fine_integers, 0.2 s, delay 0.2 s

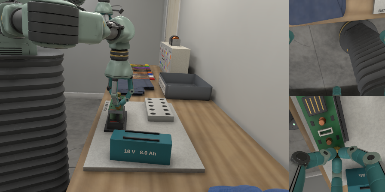R 333 -396 120, 1 0 -100, 35 -94 0, 6, tips 0 -9 144, 9 6 145, -11 7 145. L 440 104 330, 0 0 -100, 0 -100 0, 142, tips 0 82 147, 71 -41 147, -71 -41 147. Base. Camera 60 -1074 379, 46 83 -30, 88 -46 6
33276,-39556,11963,30902,5564,113,638,0,-939,14400,928,585,14470,-1138,672,14450,43961,10368,33046,31413,15,-25,14210,0,8201,14657,7109,-4104,14653,-7110,-4104,14653,0,0,0

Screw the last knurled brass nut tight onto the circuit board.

33262,-39528,11011,29581,-10771,-29,505,0,566,13500,-1262,-716,12869,972,-620,12947,43996,10309,33059,31411,12,-42,14210,0,8202,14656,7110,-4105,14652,-7110,-4104,14653,6,15,5
